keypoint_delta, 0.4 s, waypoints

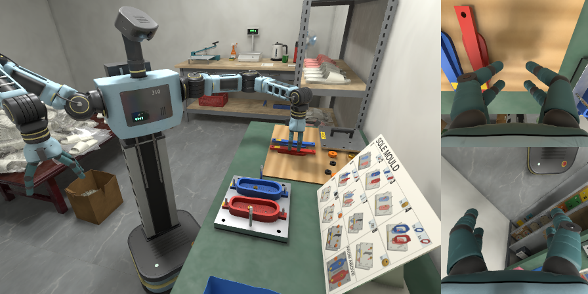R -500 406 569, 0 100 0, 84 0 55, 112, tips 19 -66 131, 19 66 131, -19 66 131, -19 -66 131. L 312 505 922, 0 100 0, -29 0 -96, 34, tips 19 25 131, 19 -25 131, -19 -25 131, -19 25 131. Base. Camera 603, -1 48 88, 100 3 0

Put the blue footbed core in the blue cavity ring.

R500500500500500500500500500 L544527659497500497500500506t500499500i500500500m500500500r500500500 B500500500
